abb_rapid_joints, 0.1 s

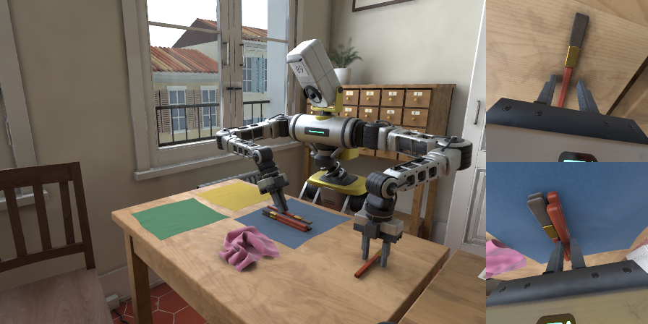R joints 81 25 -92 106 84 -57 -7, 394 55 782, 3 50 -87, -100 5 0, 14. L joints 86 70 -97 93 88 -80 23, 437 406 755, 0 0 -100, 0 100 0, 39. Torso joints 273. Base. Camera 1200 690 1210, -67 -70 -24, -72 69 -1
T_ROB_R: MoveAbsJ [80.7,25.1,-91.5,105.8,83.9,-57.1,-7.3], vmax, fine, tool0;
T_ROB_R: g_MoveTo 13.9;
T_ROB_L: MoveAbsJ [86.1,70.4,-96.7,92.7,88.2,-79.9,22.7], vmax, fine, tool0;
T_ROB_L: g_MoveTo 38.6;
Set_torso [272.7];
Set_base [0.0,0.0,0.0];

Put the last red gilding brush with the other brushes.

T_ROB_R: MoveAbsJ [80.5,25.1,-91.6,105.5,83.9,-57.1,-7.5], vmax, fine, tool0;
T_ROB_R: g_MoveTo 0.0;
T_ROB_L: MoveAbsJ [86.2,70.4,-96.7,92.7,88.2,-80.0,22.6], vmax, fine, tool0;
T_ROB_L: g_MoveTo 19.6;
